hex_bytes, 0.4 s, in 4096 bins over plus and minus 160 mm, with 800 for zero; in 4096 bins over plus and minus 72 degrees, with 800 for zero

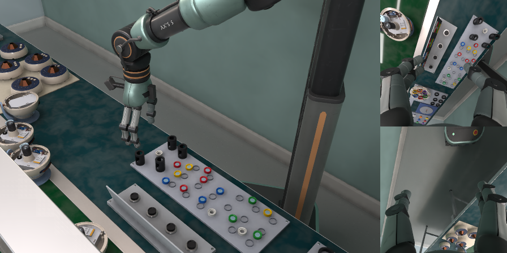R -20 627 1512, 0 100 0, -23 0 -97, 126, tips 0 -75 146, 12 74 147, -12 74 147. L -114 606 781, 1 100 0, 38 0 93, 79, tips 0 49 146, 12 -47 147, -12 -47 147. Base. Camera 893, 0 61 79, 100 -1 0

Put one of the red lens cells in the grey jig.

80080080080080080000080080080080080080080080080071E89B8F87F77E79805E8800800800800800800800800800800800800
